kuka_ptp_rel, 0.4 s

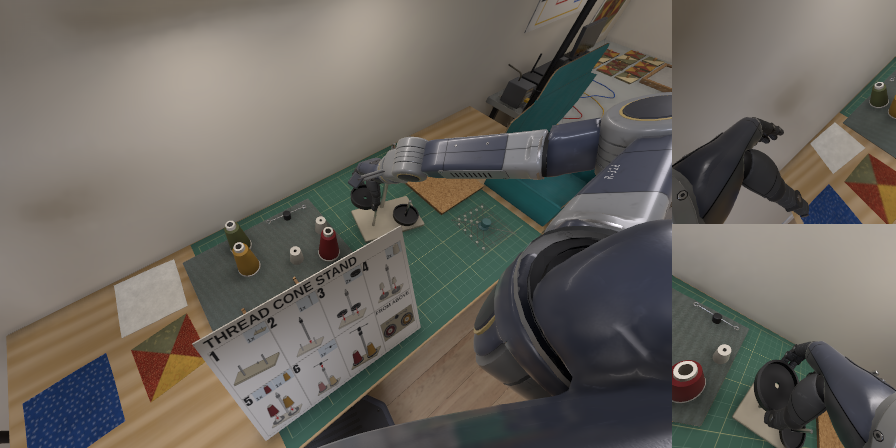R joints 61 90 -118 95 52 -35 58, 532 -298 167, 0 0 -100, 100 2 0, 72, tips 15 4 124, 23 91 125, 6 90 125, -10 43 56, -22 41 51. L joints 80 69 -55 109 67 -93 14, 443 380 371, 0 0 -100, -100 0 0, 96, tips 15 12 123, 21 -106 124, 4 -106 125, -13 -107 122, -28 -104 102. Torso joints 746. Base. Head -23 54. Camera 100 -28 737, 54 -23 -81, -39 -92 0

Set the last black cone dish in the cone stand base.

R: PTP_REL {A1 2.25, A2 -5.31, A3 -4.20, A4 -6.21, A5 -4.06, A6 6.22, A7 -1.72}
R: GRIP(56.8)
L: PTP_REL {A1 0.08, A2 -0.14, A3 -0.09, A4 0.02, A5 -0.09, A6 0.09, A7 -0.09}
SET_torso({t1 0.8})
